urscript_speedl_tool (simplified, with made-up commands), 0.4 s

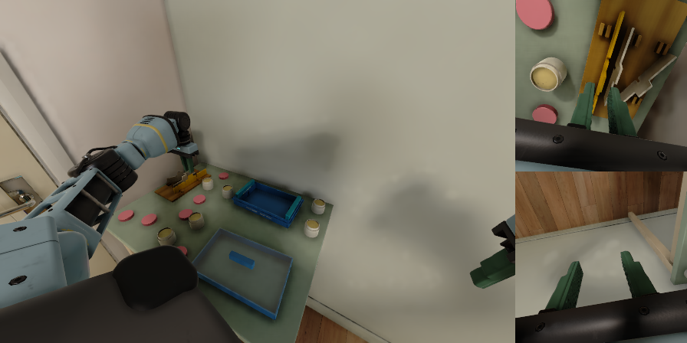R 348 259 114, 6 99 13, -89 0 46, 50. L -300 388 642, 0 100 0, -88 0 47, 18. Base. Head 41 32. Camera 802, 0 53 85, 100 0 0

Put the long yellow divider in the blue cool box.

right: speedl(in_tool([0.000, 0.000, 0.000, 0.00, 0.00, 0.00]), a=5)
right: rq_move(140)
left: speedl(in_tool([-0.011, 0.000, 0.020, -0.01, 0.01, 0.05]), a=5)
left: rq_move(225)
set_base([0.000, 0.000, 0.000])
set_head([0.00, 0.00])
